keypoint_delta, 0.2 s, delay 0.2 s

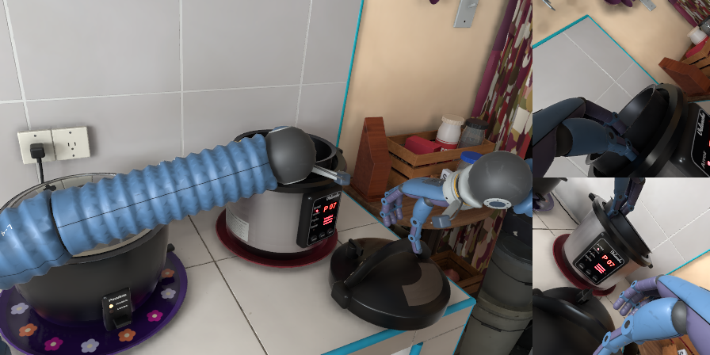R 311 467 688, -3 98 20, -50 -19 85, 63, tips 15 2 143, 23 80 142, 6 80 142, -10 81 137. L 76 398 775, 1 86 52, -4 52 -85, 1, tips 16 -31 144, 24 -46 142, 7 -47 142, -10 -51 137. Camera 1565, 4 47 88, 100 -8 0

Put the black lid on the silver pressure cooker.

R500515498494498511505503491t500505500i500495500m500495500r500495500 L499497500501497506500501498t500501500i499500500m500500500r500499500
